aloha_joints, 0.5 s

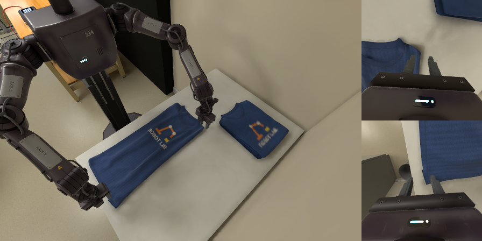R joints 83 32 -115 50 -62 12 112, 609 -334 68, 4 0 -100, 0 100 0, 47. L joints 85 29 -121 49 -55 15 28, 632 318 68, 10 0 -100, 100 0 10, 34. Torso joints 809. Base. Camera 933 -138 942, -40 36 -84, 66 75 0
[1.487, 0.504, -2.116, 0.857, -0.965, 0.267, 0.481, 0.31, 1.450, 0.565, -1.999, 0.866, -1.077, 0.216, 1.961, 0.42, 0.809, 0.000, 0.000, 0.000]

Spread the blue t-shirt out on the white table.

[1.599, 0.607, -2.096, 1.074, -1.032, 0.204, 0.539, 0.39, 1.542, 0.714, -1.940, 1.175, -1.170, 0.107, 2.068, 0.47, 0.809, 0.000, 0.000, 0.000]
